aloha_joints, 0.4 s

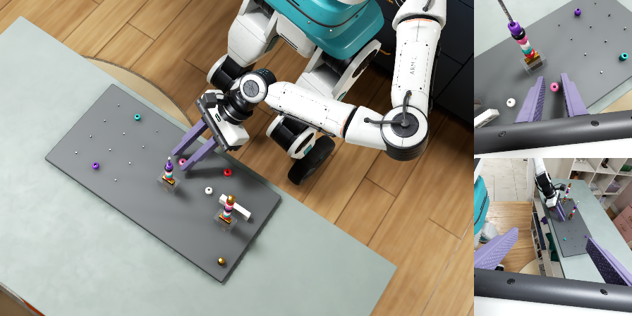R joints 80 90 -47 103 -36 88 -54, 365 -299 387, 21 80 -57, 98 -18 10, 128. L joints 83 37 -104 112 -141 60 75, 546 90 44, 60 -18 -78, -29 -96 0, 30. Torso joints 355. Camera 961 460 1344, -35 -20 -91, -69 72 11
[1.457, 0.654, -1.816, 1.957, -2.459, 1.046, 1.313, 0.24, 1.401, 1.577, -0.815, 1.799, -0.626, 1.534, -0.944, 1.00, 0.355]

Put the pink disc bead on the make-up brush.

[1.429, 0.647, -1.822, 1.941, -2.491, 1.034, 1.323, 0.24, 1.401, 1.577, -0.815, 1.799, -0.626, 1.534, -0.944, 1.00, 0.355]
